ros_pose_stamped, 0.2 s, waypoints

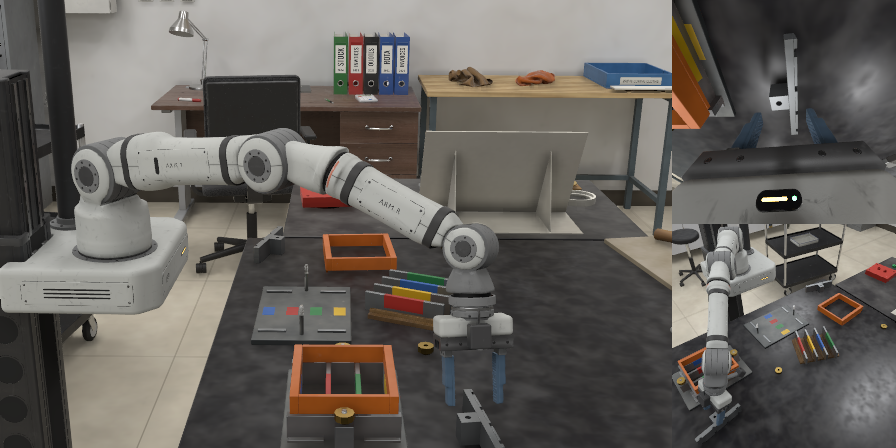R 721 -448 77, 4 -28 -96, 99 15 0, 63. Base. Camera 543 -1612 719, -3 95 -31, 100 3 1
pose: {position: {x: 0.7213, y: -0.4485, z: 0.0769}, orientation: {x: 0.645, y: 0.750, z: -0.096, w: 0.108}}
gripper: {position: 0.0626}
base: {forward: 0.0000, left: 0.0000, turn_left: 0.000}

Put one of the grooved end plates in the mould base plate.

pose: {position: {x: 0.7235, y: -0.4500, z: 0.0740}, orientation: {x: 0.644, y: 0.750, z: -0.095, w: 0.114}}
base: {forward: 0.0001, left: 0.0000, turn_left: 0.000}
